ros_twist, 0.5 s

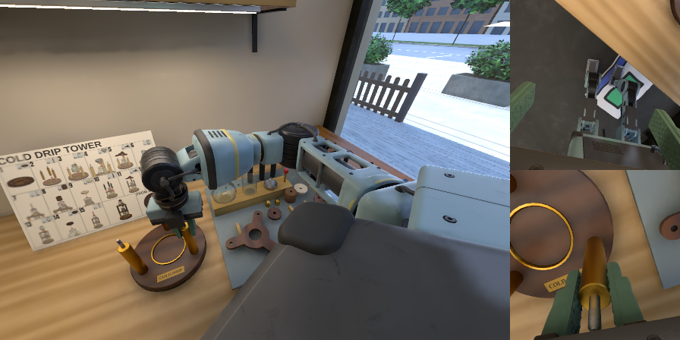R 473 -165 132, 0 0 -100, -61 -79 0, 24. L 328 159 404, 0 0 -100, 0 -100 0, 110. Base. Head -50 38. Camera 154 -66 557, 51 -60 -62, -77 -64 0

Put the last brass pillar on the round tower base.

right_twist: {linear: {x: -0.001, y: 0.000, z: -0.001}, angular: {x: 0.00, y: 0.00, z: -2.02}}
right_gripper: {position: 0.019}
left_twist: {linear: {x: 0.000, y: 0.000, z: 0.000}, angular: {x: 0.00, y: 0.00, z: 0.00}}
left_gripper: {position: 0.110}
cmd_vel: {linear: {x: 0.000, y: 0.000}, angular: {z: 0.000}}
head: {pan: 0.00, tilt: 0.00}
